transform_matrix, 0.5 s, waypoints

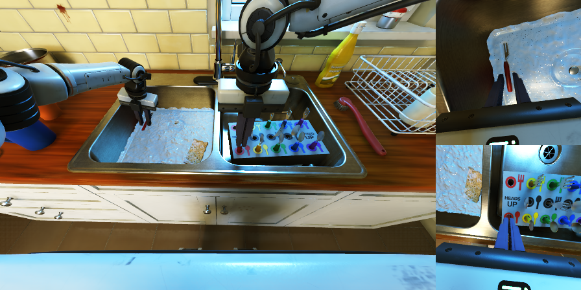R 401 -65 180, 0 0 -100, -3 -100 0, 4. L 641 338 18, 9 24 -97, -2 -97 -24, 23. Base. Head 0 52. Camera 145 0 489, 62 0 -79, 0 -100 0
right matrix: 1.000 -0.028 0.003 0.401 -0.028 -1.000 0.000 -0.065 0.003 0.000 -1.000 0.180; gripper: 0.004
left matrix: 0.996 -0.023 0.090 0.641 -0.044 -0.971 0.237 0.338 0.082 -0.240 -0.967 0.018; gripper: 0.023
base: 0.000 0.000 0.000
head: 0.001 0.908

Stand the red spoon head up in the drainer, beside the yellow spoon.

right gripper: 0.024
left matrix: 0.996 -0.024 0.090 0.641 -0.044 -0.971 0.237 0.338 0.082 -0.240 -0.967 0.019; gripper: 0.004
